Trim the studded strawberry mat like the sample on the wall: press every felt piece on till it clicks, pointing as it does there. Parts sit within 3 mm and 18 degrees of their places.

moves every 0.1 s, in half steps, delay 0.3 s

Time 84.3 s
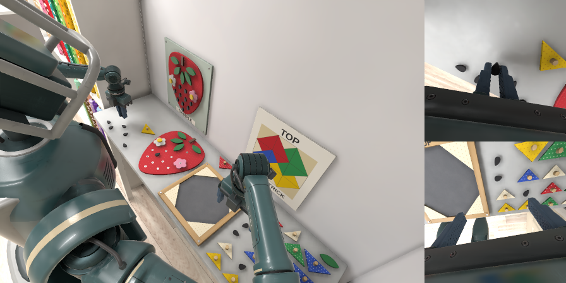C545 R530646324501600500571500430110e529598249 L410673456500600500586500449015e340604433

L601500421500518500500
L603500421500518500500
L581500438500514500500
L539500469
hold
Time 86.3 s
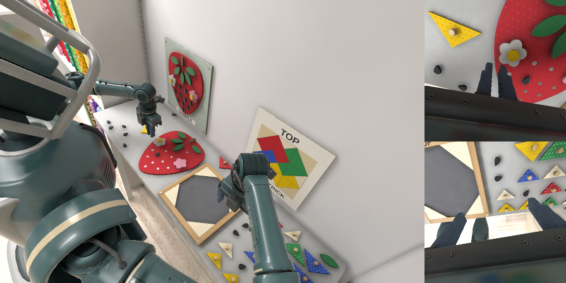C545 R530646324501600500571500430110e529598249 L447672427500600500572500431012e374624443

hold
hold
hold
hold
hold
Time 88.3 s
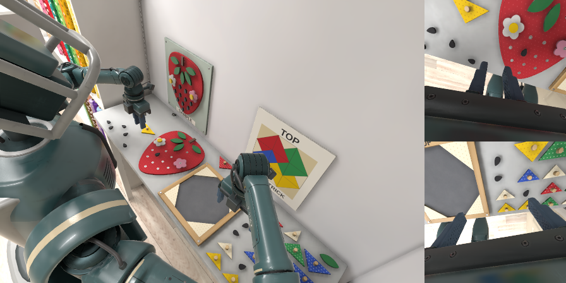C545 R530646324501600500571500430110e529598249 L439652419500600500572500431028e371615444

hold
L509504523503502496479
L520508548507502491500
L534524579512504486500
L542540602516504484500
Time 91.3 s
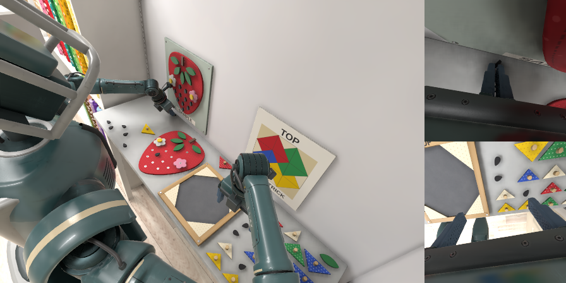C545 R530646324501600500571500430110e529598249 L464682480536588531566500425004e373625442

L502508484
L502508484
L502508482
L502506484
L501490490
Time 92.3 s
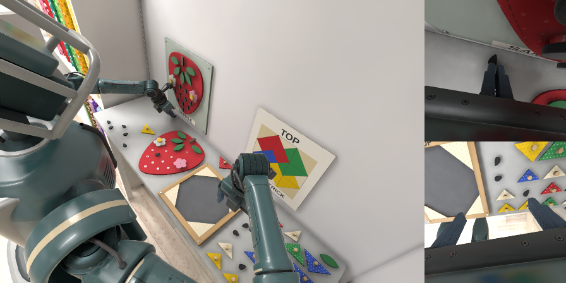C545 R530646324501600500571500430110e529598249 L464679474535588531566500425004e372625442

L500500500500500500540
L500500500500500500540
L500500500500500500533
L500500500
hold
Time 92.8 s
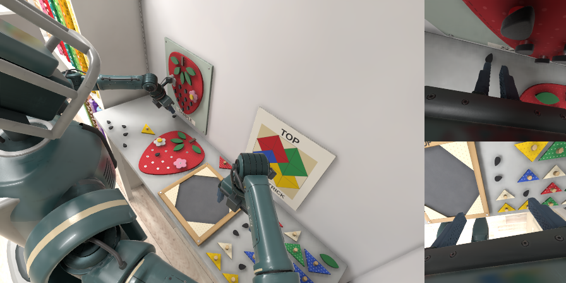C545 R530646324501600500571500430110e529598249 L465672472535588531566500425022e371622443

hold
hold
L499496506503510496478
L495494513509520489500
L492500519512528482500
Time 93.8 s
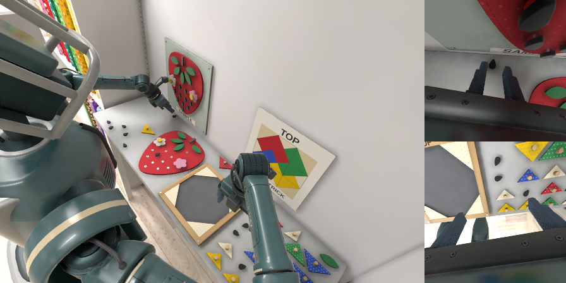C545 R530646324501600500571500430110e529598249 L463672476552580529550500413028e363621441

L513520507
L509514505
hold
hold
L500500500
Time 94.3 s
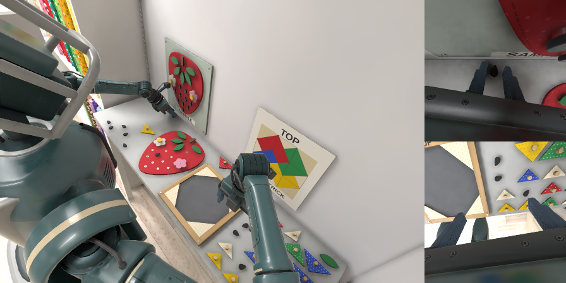C545 R530646324501600500571500430110e529598249 L467680478555579528547500412028e366624441

hold
L500502500500502500496
L502510500
L502520500
L502520500
L500512500
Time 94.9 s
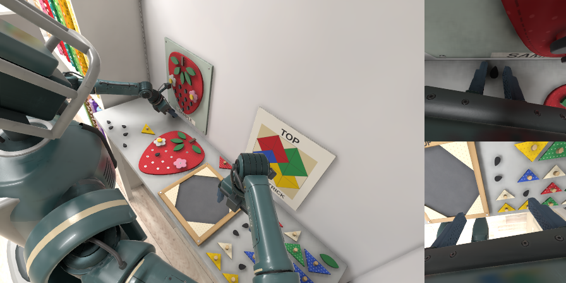C545 R530646324501600500571500430110e529598249 L467681479555579528546500411024e367624441

hold
hold
L500502500500500500486
hold
hold
hold
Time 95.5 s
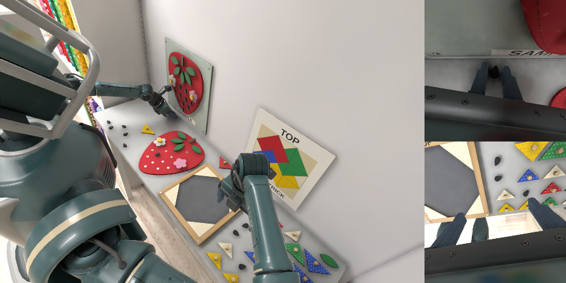C545 R530646324501600500571500430110e529598249 L467684479555579528546500411024e367626441

L498500498
L489498491500500500494
L476494481500500500504
L460494467
L449496458
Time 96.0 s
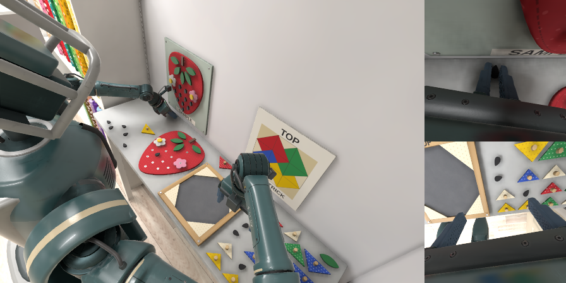C545 R530646324501600500571500430110e529598249 L467684478555579528546500411014e367625441

L449500458
L458500465
L473500475500500502500
L484502486
L493504495
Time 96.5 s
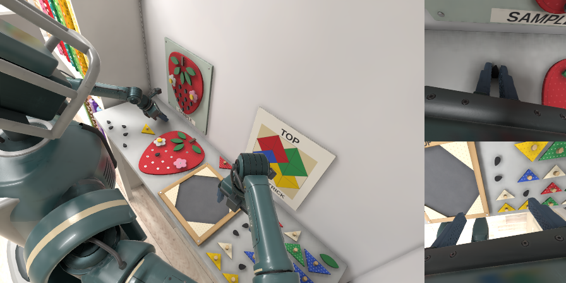C545 R530646324501600500571500430110e529598249 L456683469555579528546500411014e356621439

L498506498
L500506500
L500502500500500500512
hold
hold
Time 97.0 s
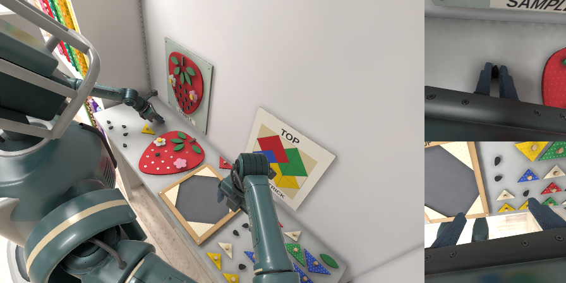C545 R530646324501600500571500430110e529598249 L453684466554579528546500411014e352619437

hold
hold
L500490498
L500478498
L500464502
L500462502
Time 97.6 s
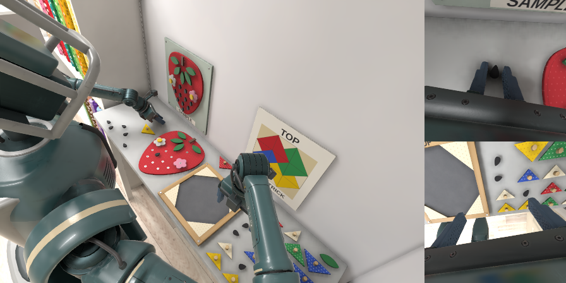C545 R530646324501600500571500430110e529598249 L453684466554579528546500411026e352619437

L500474500
hold
hold
hold
L500484500497498506500
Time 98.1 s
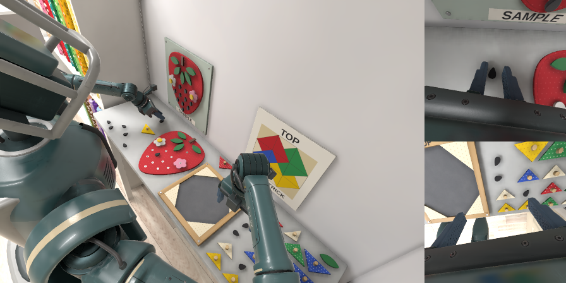C545 R530646324501600500571500430110e529598249 L453677466554579528546500411026e351617437

L500470500490498517500
L500470498482500532500
L498482496473500546503
L495500495470500554500
L495516495470500554500e599512522
L495536495475500545500
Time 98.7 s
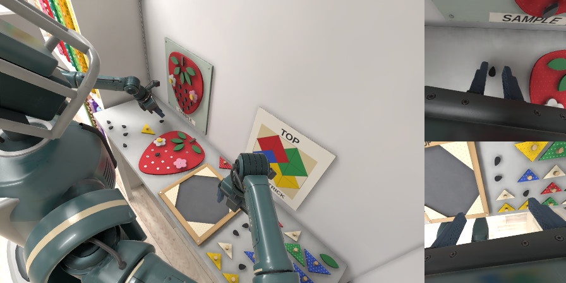C545 R530646324501600500571500430110e529598249 L452672466544587523547500412026e355617439

L496546497482500534500
L496544498490500521500
L500530500
L500516500498500502500
hold
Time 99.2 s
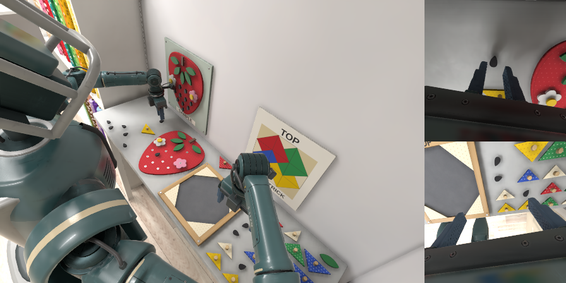C545 R530646324501600500571500430110e529598249 L451678466504600502547499412029e377621444

hold
hold
L498510502502498500495
L496520502
L498520502
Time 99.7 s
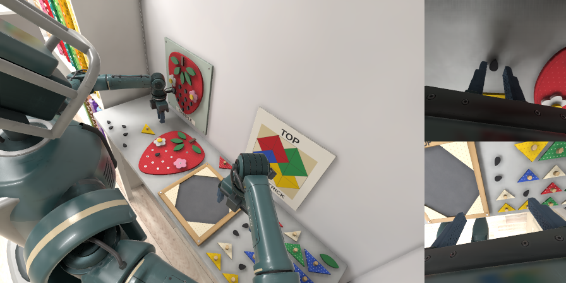C545 R530646324501600500571500430110e529598249 L451682466500600499547499412029e380622444

L500512502500500500488
L500506500
hold
hold
L500500500500500500497
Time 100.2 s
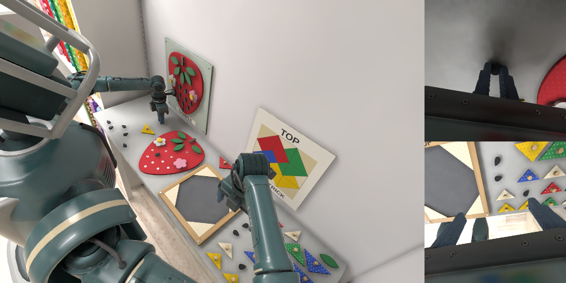C545 R530646324501600500571500430110e529598249 L451685466500600500548500412016e380623443

L500490500
L500476498
L504454483500498500500
L509440461500496500500
L519446427500492500500
L526464400500488502500
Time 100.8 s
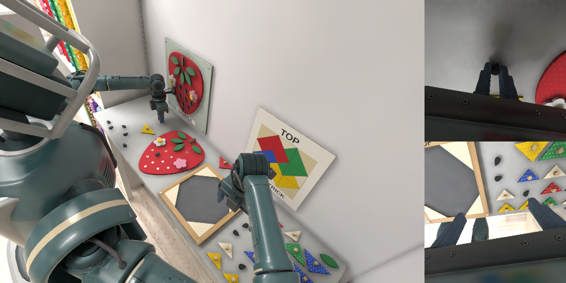C545 R530646324501600500571500430110e529598249 L451682466500600500548500412015e379623443

L529486386498488502500e522506499
L530496382498486500500e530510498
L530500382500486500500
L530502382500486500500
L526504396500488500500
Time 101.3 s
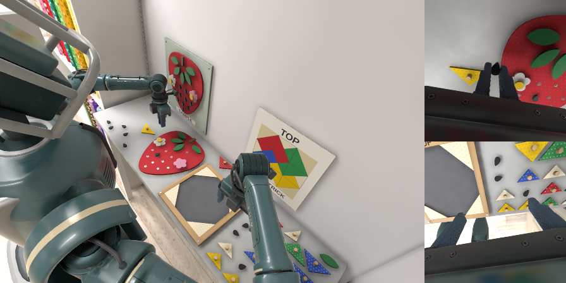C545 R530646324501600500571500430110e529598249 L456672443500600500555500417015e381622444

L521506421500490500500
L514508446498494500500
L508508467
L504504483
hold
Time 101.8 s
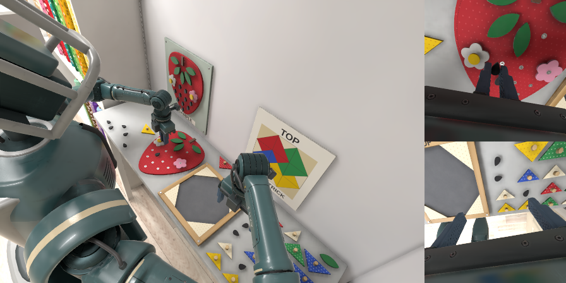C545 R530646324501600500571500430110e529598249 L463673417500600501564500423015e392627442

L500500500
hold
L500500500500498500500
L500500500
L500510500500496500493
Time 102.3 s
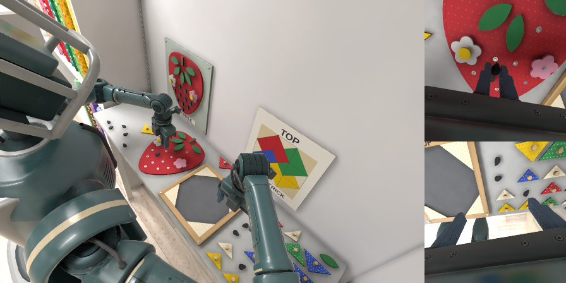C545 R530646324501600500571500430110e529598249 L464674414500600500564500423015e395628441

L500530500500490500493
L500540500500488500493
L500536500
L500530500
L500524500
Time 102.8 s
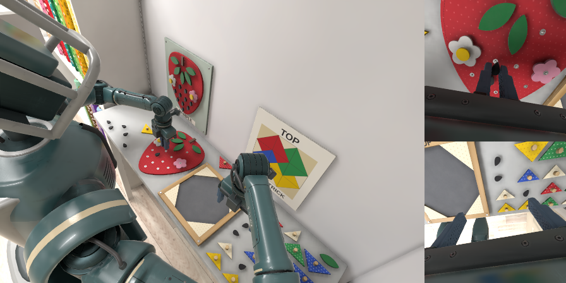C545 R530646324501600500571500430110e529598249 L464678414500600500568500427014e394630441

L500520500
L500522500
L500524500
hold
L500518500
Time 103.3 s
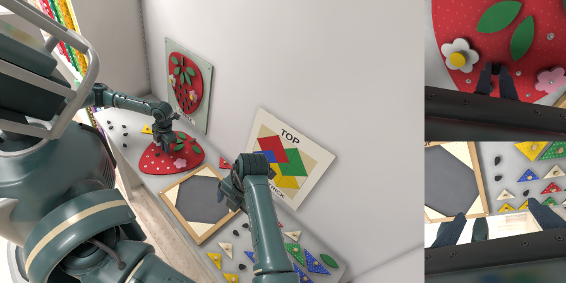C545 R530646323501600500571500430110e529598249 L464683414500600500569500428015e393632440

L500508500
L500502500500500500510
L500500500500500500508
hold
hold
hold
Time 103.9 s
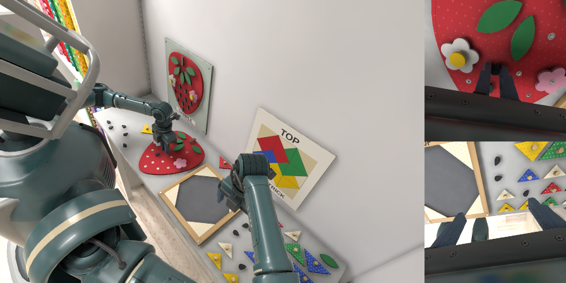C545 R530646324501600500571500430110e529598249 L464683414500600500569500428020e393632440

hold
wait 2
L500486500
L496472502
L481460508e485476512
L462456519e462468517
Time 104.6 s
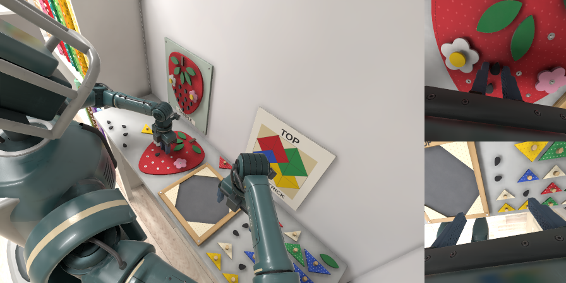C545 R530646324501600500571500430110e529598249 L464683414500600500569500428023e393632440

L435464530
L414478541500498500505
L403492546
L403496546
L403500546
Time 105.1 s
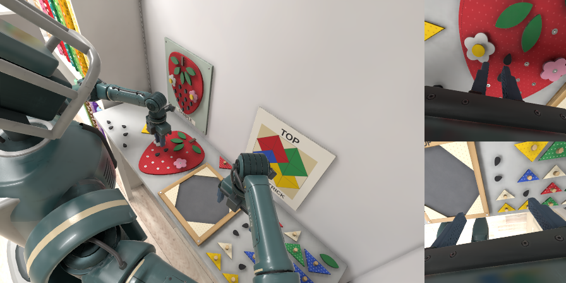C545 R530646324500600500571500430110e529598249 L456674417500600500569500428023e386626443

L403502546
L401510546
L407520543
L426532535500498502500
L447538527
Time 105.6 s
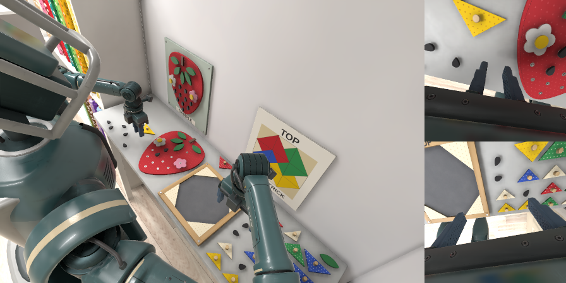C545 R530646324500600500571500430110e529598249 L431673429500600500570500429028e356616440

L470534516
L487526506500500500500
L496514500
L500506500
hold
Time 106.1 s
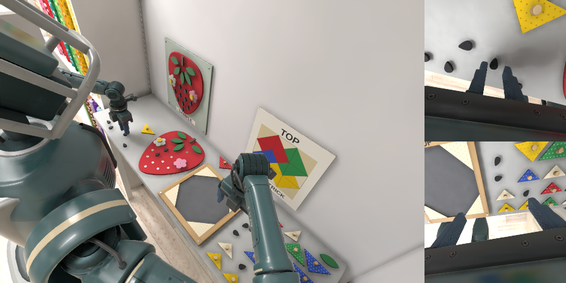C545 R530646324501600500571500430110e529598249 L414680437500600500571500429028e341607433

hold
L500510498500500500496
L502520498
L502520498
L500512498500500500488
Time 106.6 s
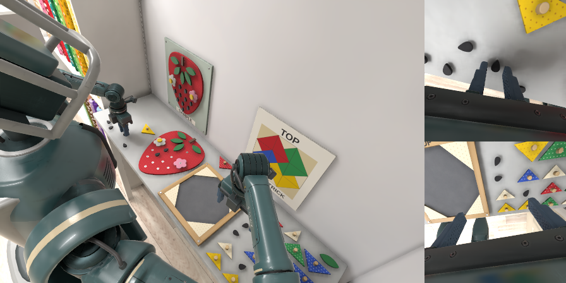C545 R530646324501600500571500430110e529598249 L413682437500600500571500429028e341607433

hold
hold
hold
L500500500
L500490500
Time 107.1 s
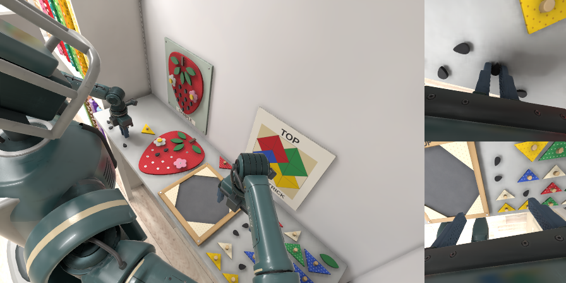C545 R530646324501600500571500430110e529598249 L413685437500600500571500429015e342608434

L502474500
L517452490
L535442476500502500500
L567448458500504500500
L590466443498506500500e587552538
L605486433498506500500e615562539
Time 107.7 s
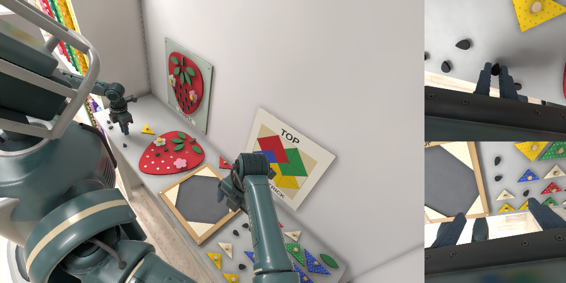C545 R530646324501600500571500430110e529598249 L415679436500600500571500429015e341607434

L607496433500506500500e625558531
L592504441500506500500e613552517
L573504453
L549506468500504500500
L530508480
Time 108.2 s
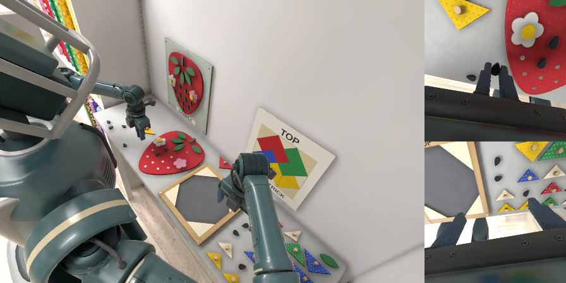C545 R530646324501600500571499430110e529598249 L439673420500600500567500426015e364620442

hold
L504502498500500498500
hold
hold
L500518500500500500490
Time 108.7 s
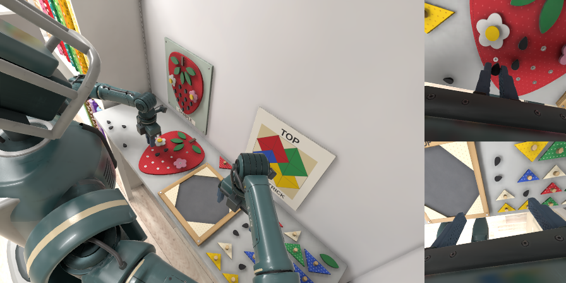C545 R530646324501600500571500430110e529598249 L449674414499600500565500424015e380626442

L500536498
L500540498
L498532500
L500526500
L500522502
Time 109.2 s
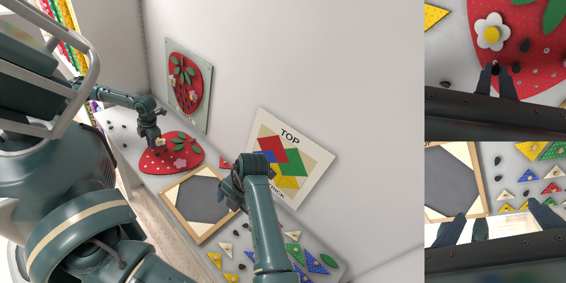C545 R530646324501600500571500430110e529598249 L449679414500600500565500424014e379628442

L500518500
L500520500
hold
hold
L500510500
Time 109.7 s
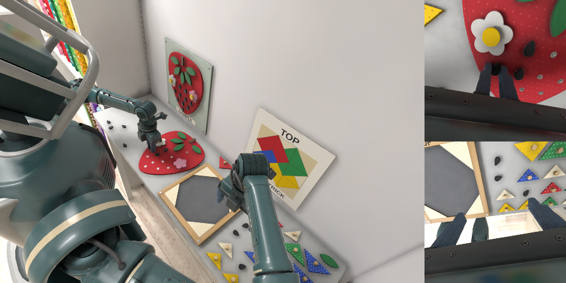C545 R530646323501600500571500430110e529598249 L449683414500600500565500424015e379630441

L500500500498500500510
L500498498498500500508
L500496500500500500500
hold
hold
hold
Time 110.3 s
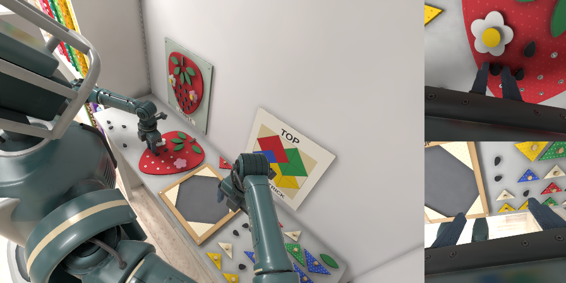C545 R530646324501600500571500430110e529598249 L449683414500600500565500424024e379630441

hold
hold
L500486500
L498472502
L486460514500496500500
L467458528500490500500
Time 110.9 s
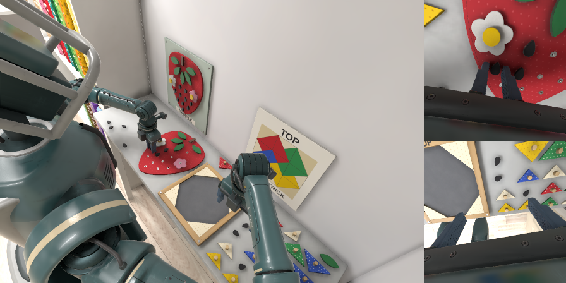C545 R530646324501600500571500430110e529598249 L449682414500600500565500424023e379630441

L445466549500486500500
L429478563500482500513
L422490570500480500500
L422496572500478500500
L422500574500478502500
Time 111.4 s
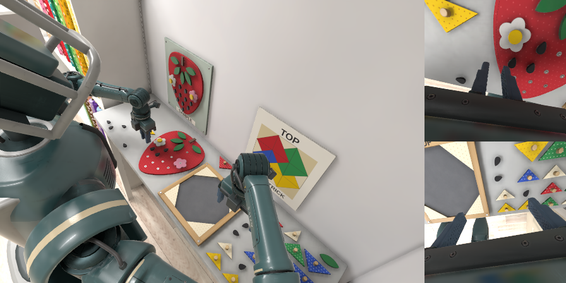C545 R530646324501600500571500430110e529598249 L440673422500600500571500429023e371624442

L422502574500478500500
L422510572500478500500
L424520570500480500500
L438532556500484500500
L458538539500488500500
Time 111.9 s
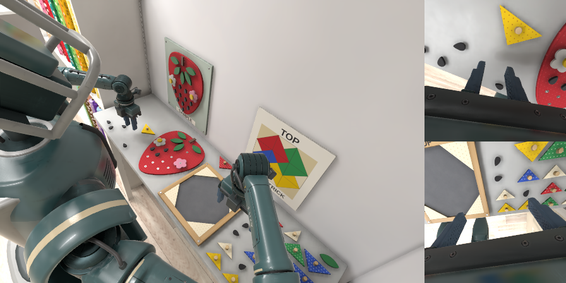C545 R530646324500600500571500430110e529598249 L420673441500600500583500445036e347611437

L476536521
L489526509
L498514502
hold
hold
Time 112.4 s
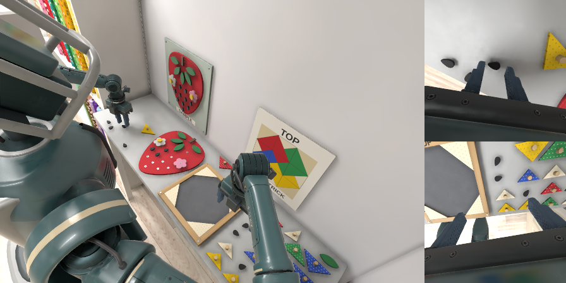C545 R530646324501600500571500430110e529598249 L408681452500600500589500454036e339604432

hold
L500510500500500500496
L498520498
L498520498
L500512500500500500488
hold
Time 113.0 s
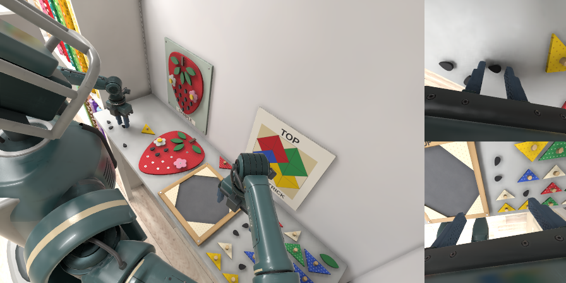C545 R530646324501600500571500430110e529598249 L408683452500600500589500454032e339605432

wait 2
L500500500
L500490500
L502476498500502500500
L511454489500512500500
L523444477500524502500
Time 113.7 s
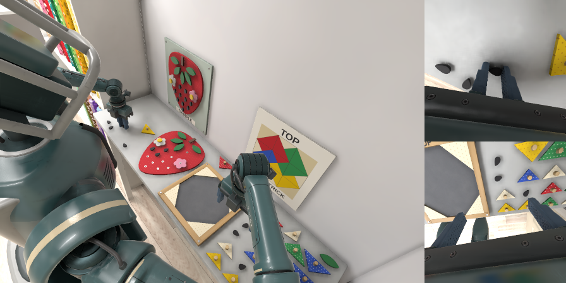C545 R530646324501600500571500430110e529598249 L408685452500600500589500454023e339606432

L544448461500542502500
L558466445500556500500
L565482440500564500500e543532525
L565494438498566500500e556534528
L565500440498566500500
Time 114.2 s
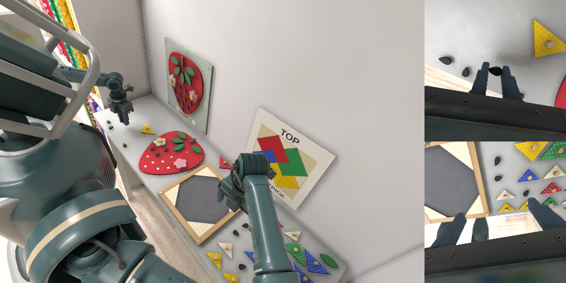C545 R530646324501600500571500430110e529598249 L413675447500600500580500440023e340605433

L563502440500564500500
L563500438500564500500
L563500440500564500500
L565500440500564500500
L563500440500564500500
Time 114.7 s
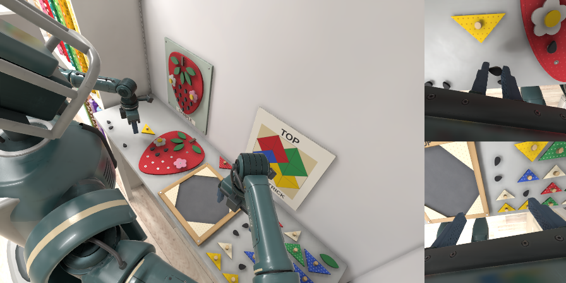C545 R530646324501600500571500430110e529598249 L430672431500600500532500405023e355615440

L563500438500564500500
L563500440500564500500
L565502438498564500500
L563502440498562500500
L556504449500554500500
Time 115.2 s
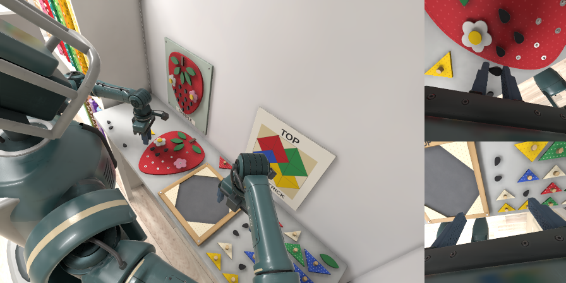C545 R530646324501600500571499430110e529598249 L446672415500600500475500403023e376624443

L543504459500544500500
L529504470500530500500
L518504482500518500500
L509504493500508500500
hold
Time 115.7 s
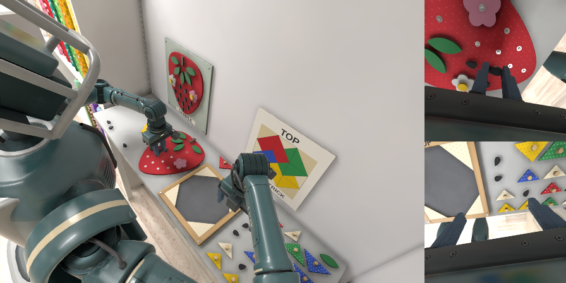C545 R530646324501600500571500430110e529598249 L461673401500600500430500428023e398628441

L500500500
hold
L500502500500500500490
L500520500500500500490
L498538500500500500490
L498540500
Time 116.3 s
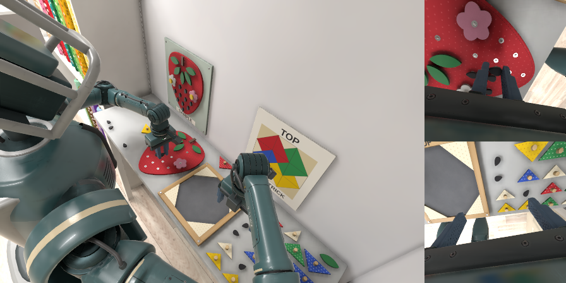C545 R530646324501600500571500430110e529598249 L463674399500600500424500435023e401629440

L500532500
L500526500e498502498
L500522498
L500518500
L500522500
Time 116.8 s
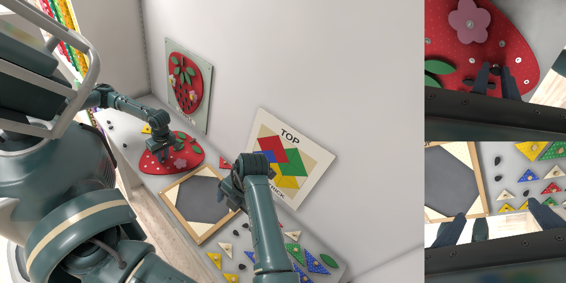C545 R530646324501600500571500430110e529598249 L463681399500600500424500435021e400632439

L500522500
hold
L500512500
L500504500500500500510
L500500500500500500508
L500496500
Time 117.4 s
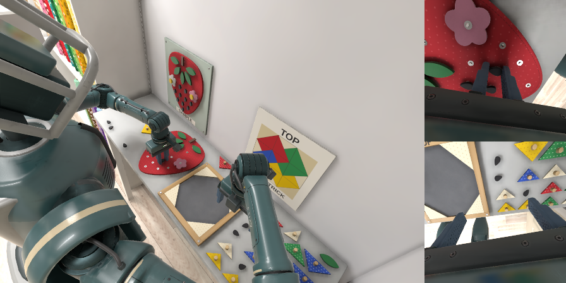C545 R530646323501600500571500430110e529598249 L463683399500600500424500435022e400632439

hold
hold
hold
hold
hold
